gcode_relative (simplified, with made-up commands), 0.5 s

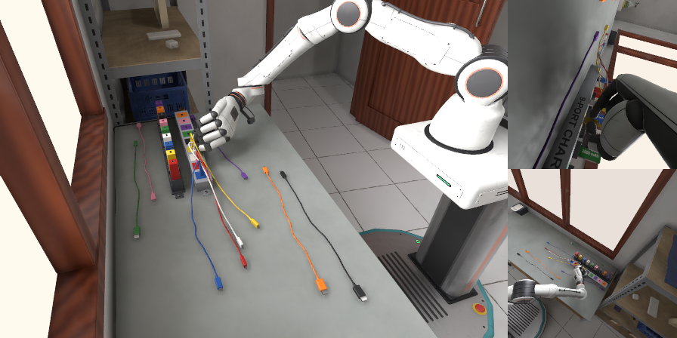R 740 -350 52, 92 -5 -40, 7 100 5, 1, tips 24 49 156, 26 80 158, 9 64 89, -15 61 79, -32 59 72. Base. Camera 837 585 651, -25 -76 -61, -95 31 0

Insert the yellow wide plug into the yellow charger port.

G91 G1 X-0.3 Y-0.4 Z-2.4 A0.6 B0.1 C0.0 S0.0
